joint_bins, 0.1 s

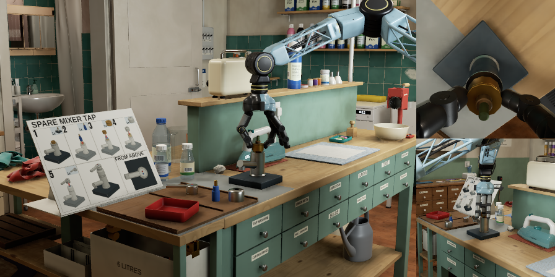R joints 20 60 65 94 -58 67 -168, 732 247 146, 0 0 -100, -66 -75 0, 34, tips 0 -32 176, 30 94 177, 0 26 178, -30 95 176. Torso joints 570. Camera -391 1740 482, 66 -73 -17, -74 -67 0

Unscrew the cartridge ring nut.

128 128 128 128 128 129 127 33 128 128 128 128 128 128 128 128 128 128 128 128 128
